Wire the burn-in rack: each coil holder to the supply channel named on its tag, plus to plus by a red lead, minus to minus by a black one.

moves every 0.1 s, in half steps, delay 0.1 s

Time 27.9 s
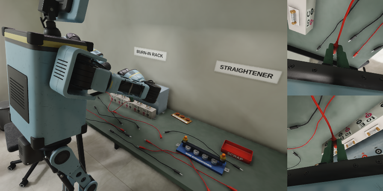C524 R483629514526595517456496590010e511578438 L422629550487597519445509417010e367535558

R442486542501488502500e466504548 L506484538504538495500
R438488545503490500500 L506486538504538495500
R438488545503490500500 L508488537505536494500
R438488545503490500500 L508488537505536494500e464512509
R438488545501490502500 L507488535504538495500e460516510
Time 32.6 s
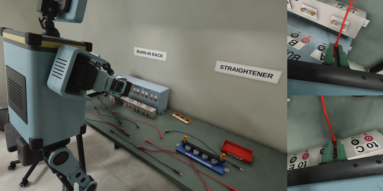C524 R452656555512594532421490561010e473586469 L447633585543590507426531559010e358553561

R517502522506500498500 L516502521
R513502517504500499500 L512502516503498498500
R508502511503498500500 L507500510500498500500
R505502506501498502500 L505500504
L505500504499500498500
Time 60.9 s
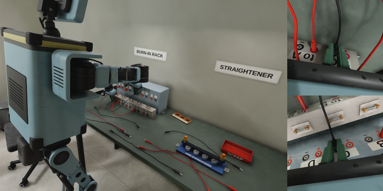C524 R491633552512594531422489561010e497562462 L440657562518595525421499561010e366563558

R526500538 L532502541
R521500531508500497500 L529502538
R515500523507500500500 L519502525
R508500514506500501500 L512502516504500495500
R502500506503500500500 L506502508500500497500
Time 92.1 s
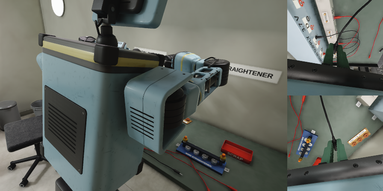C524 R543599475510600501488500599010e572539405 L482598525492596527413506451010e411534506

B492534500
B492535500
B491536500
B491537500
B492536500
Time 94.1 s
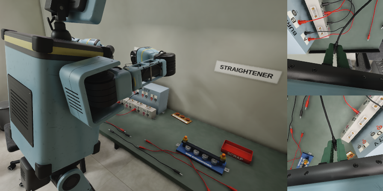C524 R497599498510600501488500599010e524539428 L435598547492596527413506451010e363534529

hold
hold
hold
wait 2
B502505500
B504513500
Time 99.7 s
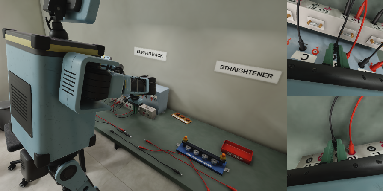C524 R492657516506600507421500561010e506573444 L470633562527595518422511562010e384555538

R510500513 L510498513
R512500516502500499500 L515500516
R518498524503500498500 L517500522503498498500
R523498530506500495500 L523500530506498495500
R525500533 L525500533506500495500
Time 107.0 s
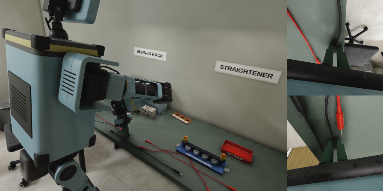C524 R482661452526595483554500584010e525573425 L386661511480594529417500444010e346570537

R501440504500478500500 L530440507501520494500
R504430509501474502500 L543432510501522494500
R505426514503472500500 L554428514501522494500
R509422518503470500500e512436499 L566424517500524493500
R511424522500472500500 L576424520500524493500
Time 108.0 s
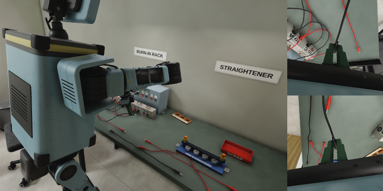C524 R488628463530595502508496600010e531548422 L420628520504595532402511482010e357548541

R531484554503472500500 L609484520500524493500e563490497
R530486555503472500500 L610484519500524493500e561492494
R530488555503472500500 L610488519500524493500e562496493
R531484557503470500500 L609486520501524492500
R531488554503470500500 L607486519501524492500
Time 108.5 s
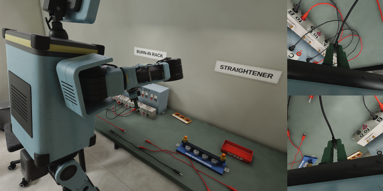C524 R496624478528595512481494598010e531543421 L450624526517594529401516505010e375545540

R530488553504472502500 L607486519500524493500
R528494549503472500500 L605490518500524493500
R525514546503472500500 L597498514500524493500
R520538540503472500500 L586508510501524492500
R515568529503472500500e498536507 L572524505501524492500
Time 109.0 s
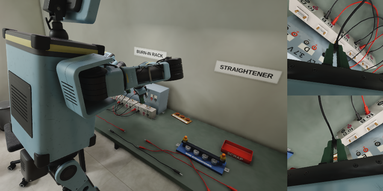C524 R504623493523595521455491589010e531544421 L479621531529593523406523527010e391547536

R511590522504472499500e496546508 L562532503500524493500
R511598517504472499500 L557538499500524493500
R511598517503472500500 L554536502500524493500
R509582516503472500500 L548530506501524492500
R507566512503474500500 L542524508500522493500
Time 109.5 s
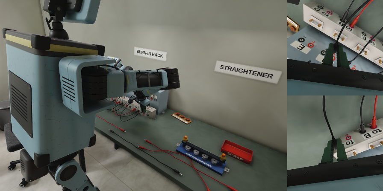C524 R508646499516595528433489573010e530557424 L497629532540590515417529548010e402556531

R504544509503482500500 L529516505501516494500
R502526506501488502500 L519508505500510497500
R502510503
R500504500500498500500
hold
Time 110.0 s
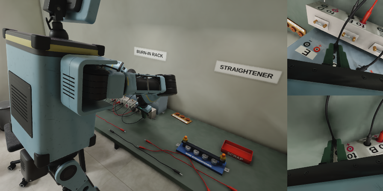C524 R509657501510594532422488561010e528563424 L504633533545589509425532558010e406561528

hold
R504500505 L506500508502500499500
R507500510499498498500 L511500514503500500500
R507500512 L511502514
R507500512 L511500512
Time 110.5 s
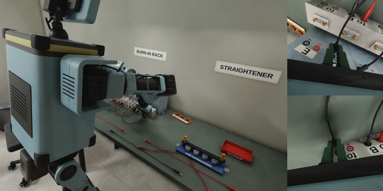C524 R509657502511594532421488561010e528564425 L505633535545589510425532559010e407561527

R510500513 L511500514
R514498515 L512500519
R521500527504500499500 L518502524503500498500
R525500533506500498500 L523502533506498495500
R524500532505500496500 L524502535
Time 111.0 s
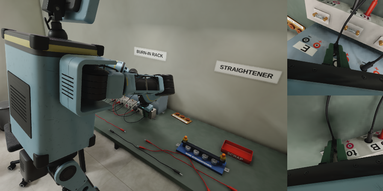C524 R512657505511594531421489561010e526564427 L508633538545589510426531559010e410563524

R528500537506500495500 L529502541505498494500
R528500537 L528502539
R523500530
R515500523506500498500 L518502527505498494500
R509500516504500499500 L511502517504498495500
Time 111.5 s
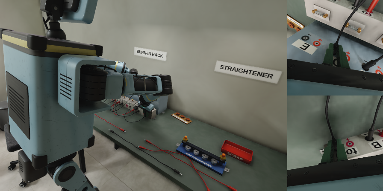C524 R513657507511594531421490561010e525565428 L509633539545589510426531559010e412564522

R503500508503500500500 L504502509502498496500
R497500500501500502500 L498502501500498497500
R497500500 L498502501
L498502501500500500500
hold
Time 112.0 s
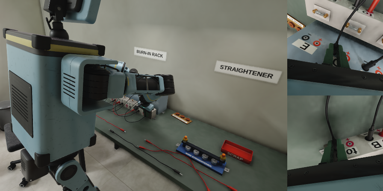C524 R513657507511594531421489561010e526564427 L509633539546588510426532559010e410563525

hold
R497500500500500500518 L498502501501498502518
hold
L499498498500500500500
hold
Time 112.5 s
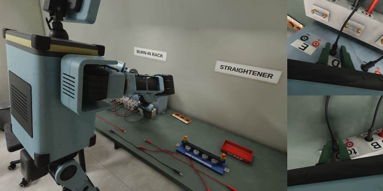C524 R512658506511594531421489561026e526565427 L509633539545589510425531558028e410563524

R502496499
R499488496 L494488499
R498474491 L489476498
R495454486500506500500e513464490 L479466499500496500500
R492440483498512501500e514454489 L471464495498490501500
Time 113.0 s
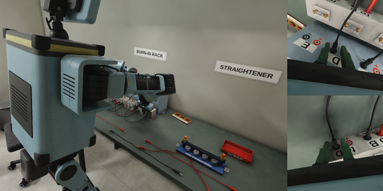C524 R512654505511594532421489561028e527563426 L507630539545589510425532558028e408561526

R493432485498522501500 L466468498498482504500
R492428483498530501500 L462478499496476505500
R495426484497534500500 L463480501496474505500e481468512
R495428484496536501500 L464482499499472506500
R498436474497538502500 L464488489498472507500
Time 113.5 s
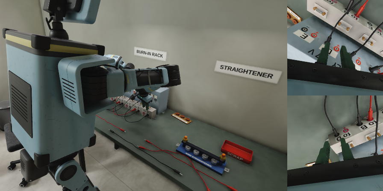C524 R510636501517595527437489577028e530550423 L498623538540590516415530544028e401552531

R502448463498538501500 L464492479496472505500
R512458450497538500500 L466490465496470505500
R518468438497538500500 L468490454496470505500
R521478429498538501500 L467494447498472507500
R520482427497536502500 L469494446498472507500
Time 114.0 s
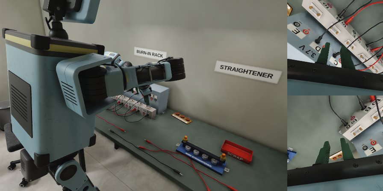C524 R512622489525595517469491595028e534542417 L488620531530592524405526517028e399547532

R521486426496536501500 L469496443496470505500
R521492426497538500500e518488454 L469498443496470505500
R523498425497538500500e516490452 L466500443498472507500
R522502423496538501500 L466502443498472507500
R522500423497538500500 L468502441496470505500
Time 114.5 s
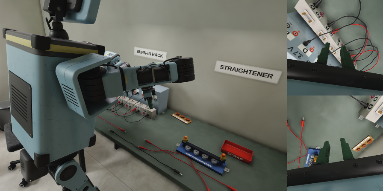C524 R518619469528596506504493600028e539539403 L479619515517594529403521490028e403545531

R522502423497536500500 L467504440496470505500e521496484
R521504426497536502500 L467504440496470505500e522496483
R520502424497538502500 L468502441496470505500
R519506423496538501500 L465506441496472508500
R520502424497536500500 L465502441498472507500
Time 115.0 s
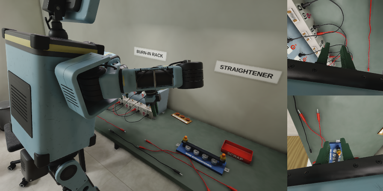C524 R524619448527596494539495592028e542540387 L470619499505595529409516463028e408544527

R518502428497534500500 L469502443496472505500
R517502434497532500500 L471502449496474505500
R514500452498526501500 L478502461498482504500
R509500468498518501500 L485502474500488503500
R503500485 L493500488
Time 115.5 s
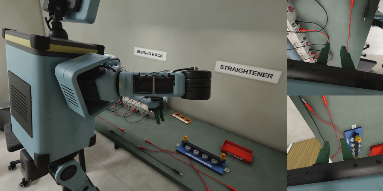C524 R529620429523596484566497575028e542542370 L462620485493596527419511442028e413546523

L499500498498498501500
hold
hold
L500500500
B500498500
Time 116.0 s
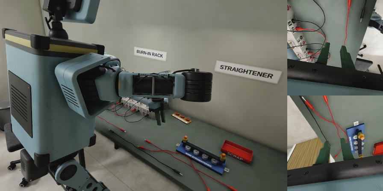C524 R529620427522596482568498573028e542543368 L461620483491596526421509439028e414547523

B499494500
B498490500
B497486500
B496482500
B496479500
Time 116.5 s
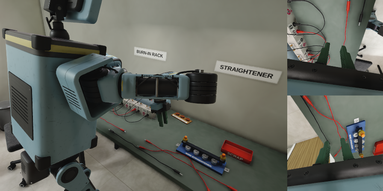C524 R532620424522596482568498573028e545543365 L464620479492596526421509439028e417547519

B496476500
B495473500
B494470500
B493468500
B493466500
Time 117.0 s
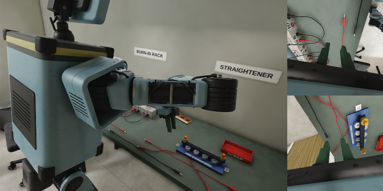C524 R542620412522596482568498573028e554543355 L474620468491596526421509439028e426547509

B493464500
B493463500
B493462499
R502500499 B493462499
B493463500
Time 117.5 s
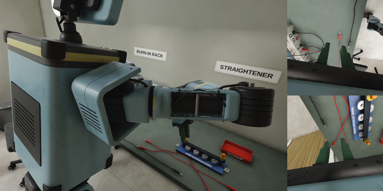C524 R556620396522596482568498573028e567543339 L488620452492596526421509440028e439547493

B493464500
B493465500
B493466500
B494468500
B495470500
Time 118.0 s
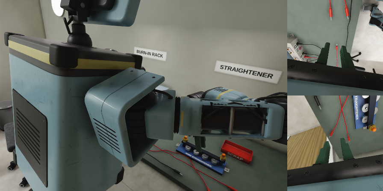C524 R568620380522596482568498573028e580543323 L500620437491596526421509440028e452547477

B495473500
B495476500
B496479500
B497483500
B497487500
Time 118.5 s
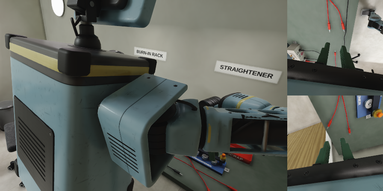C524 R578620370522596482568497573028e590543312 L509620426491596526421509440028e462547466

B498491500
B499495500
hold
hold
R498508501500506500500 L498508501500496500500
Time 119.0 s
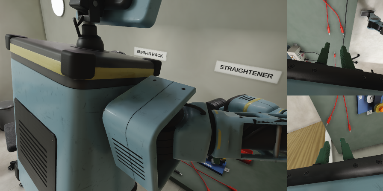C524 R580620367522596482568497573028e593543308 L512620423491596526421509440028e465547463

R500516500500512500500 L498516501498490501500
R500528500498520501500 L500528500498484504500
R498536501498526501500 L498536501498480504500
R498544501497530500500 L498542501498476504500
R498544501497532500500 L498546501498474504500
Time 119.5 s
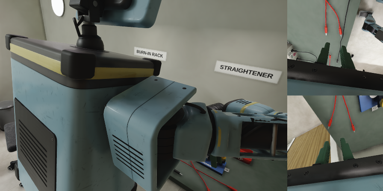C524 R579627367518596478580499560028e593545312 L511627424486596523430507429028e465551462

R497546502500534500500 L497546500499474506500
R497546502500534500500 L497546500498476504500
R497546500498534501500 L498546501498476504500
R497544502498532501500 L497546502498474504500
R497544502498532501500e500516520 L497544500498474504500
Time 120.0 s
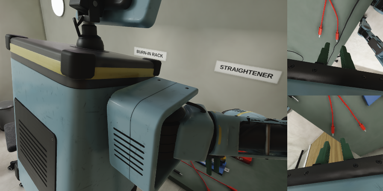C524 R579640368510595471595500531028e593551317 L511640424476596517449503414028e467560460

R497540502500530500500 L498540501498478504500
R498530501499522498500 L498530501498484504500
R498518501500514500500 L500520500498488501500
R500510500500506500500 L500510500500494500500
R502504499500502500500
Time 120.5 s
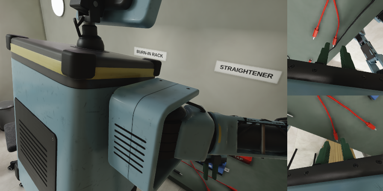C524 R578648368503595469599500511028e593556321 L510648424471595511464500407028e467568458

R500500500
hold
R500500500500500500492 L500500500500500500492
R502502499 L496508501
R500508497 L490516503501500502500
R500514493 L485528507501500504500
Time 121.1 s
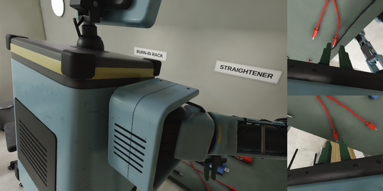C524 R578648368503595469599500510020e593556321 L510649424471595511464500407020e467568458

R501516492 L482536509501500504500
R502520489 L482536506
R502520489500498500500 L485530504501500502500
R502520489 L492522503501500502500
R502522489 L498516501
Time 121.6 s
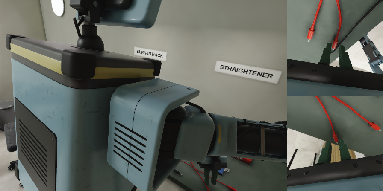C524 R579653365503595469599500511020e593558321 L505657426468594512464500407020e465573458

R502522489 L501508502
R501518492 L501504504
R502516496 L503502508
R502514499 L503500510
R500512500 L503500508
